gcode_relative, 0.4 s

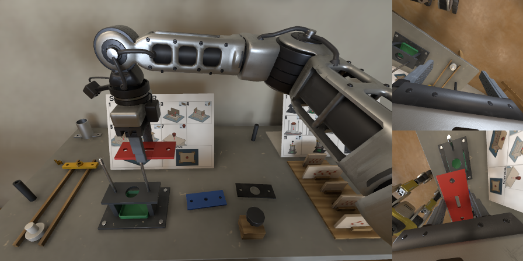R 436 -44 274, -1 0 -100, 92 -39 -1, 55. L 381 299 280, 0 0 -100, 0 100 0, 110. Base. Head -24 36. Camera 120 -35 532, 74 -33 -58, -40 -92 0

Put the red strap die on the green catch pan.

T1 G91 G1 X36.4 Y57.7 Z-20.5 A0.0 B-0.1 C0.2 S44.9
